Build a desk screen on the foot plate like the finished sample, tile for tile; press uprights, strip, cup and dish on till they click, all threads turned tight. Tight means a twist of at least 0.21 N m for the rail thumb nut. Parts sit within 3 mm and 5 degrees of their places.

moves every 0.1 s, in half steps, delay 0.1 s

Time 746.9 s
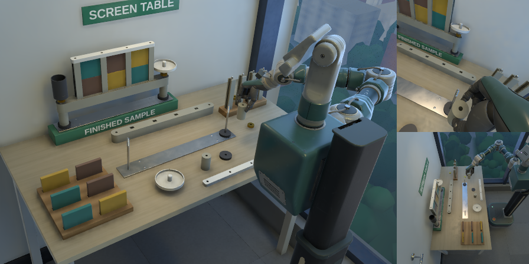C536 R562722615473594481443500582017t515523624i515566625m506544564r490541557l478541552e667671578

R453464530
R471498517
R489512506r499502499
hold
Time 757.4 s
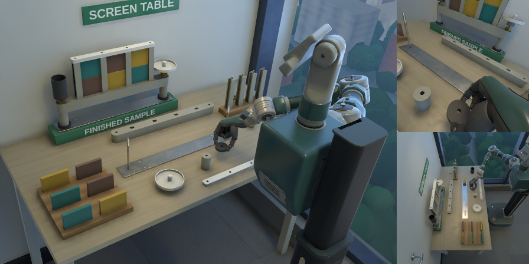C536 R542750585475593473424498565027t515516624i515571625m506543570r490540562l479540556e654684584

R402464464500508500500t501516498m500500497r500500497l500500498
R401464466501508501500
R404464466501508501500m500500497r500501497l500500498
R404464466501508501500
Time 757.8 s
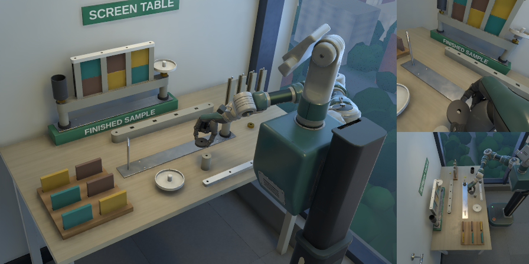C536 R522742579474593475428498570027t515515624i515571625m506543567r490540559l479540554e635686590

R404464466500508500500m500500497r500501498l500501498
R402464464500508500500
R402464464500508500500e392488493
R404464466501508501500m500501499r500501499l500501499e393486486
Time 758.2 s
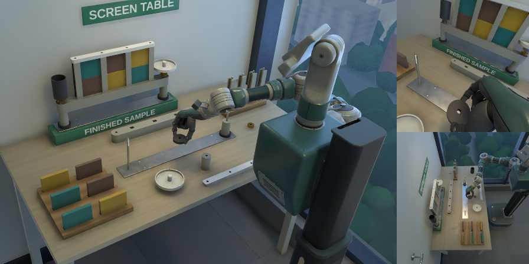C536 R501735572472593477432498574027t515515624i515571625m506543564r490541557l478541552e613687592

R404464466501510501500e396482480
R404466466500510500500e395484472
R404464466500508500500e401484466
R404466466501508501500e401486457
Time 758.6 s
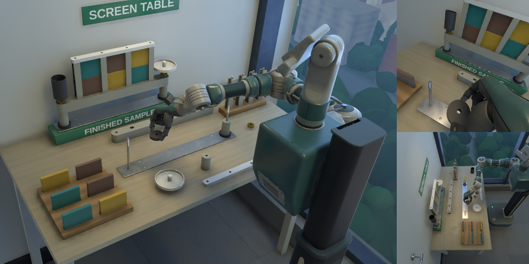C536 R481728566471593478437498578027t515516624i515571625m506544563r490542556l478542551e591683588

R407466466501508501500e403484452
R414474467501508501500e411486449
R440498477500508500500e437498459
R465518487e465512473
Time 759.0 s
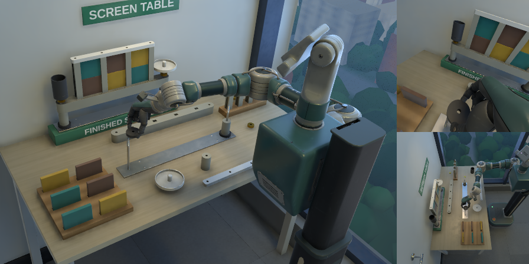C536 R462722559469593481442498581027t515516624i515571625m506544563r490542556l478542551e571680578

R488518495501502501500
R499506499
hold
hold
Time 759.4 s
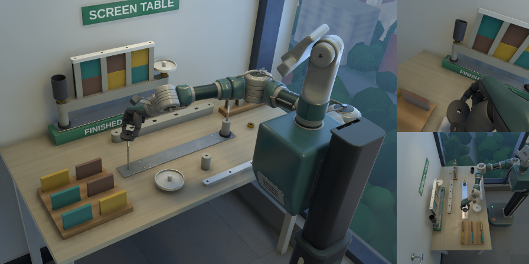C536 R459725559469593482443497582027t515516624i515571625m506544563r490542556l478542551e567681575

hold
hold
R503500497
hold
hold
R501500499
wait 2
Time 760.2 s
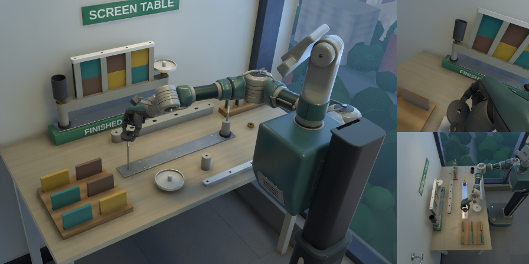C536 R459725559469593482443497582027t515516624i515571625m506544563r490542556l478542551e567681575

R501500499499500499500
R499500501
R499502501499500499500
R500506500
R501510499
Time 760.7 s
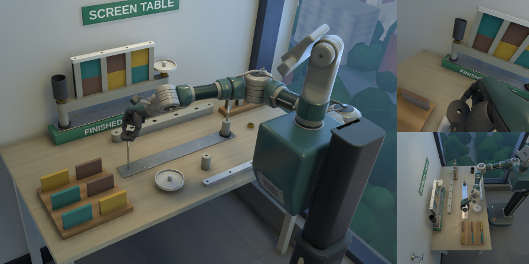C536 R459725559470593481443499582027t515516624i515571625m506544563r490542556l478542551e567681575

R501512499t502516497i501486497r500501499
R501512499
R501510499
R501510499
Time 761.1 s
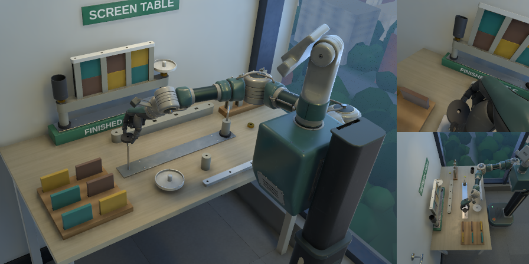C536 R459727559470593480443499582027t516516624i515571625m506544563r490543556l478542551e567683575

R500510497t500513498i502487497m500501499
R500512497t500508499i502492499
R501512499t500507499i502493499
R501510499t500509499i502491499
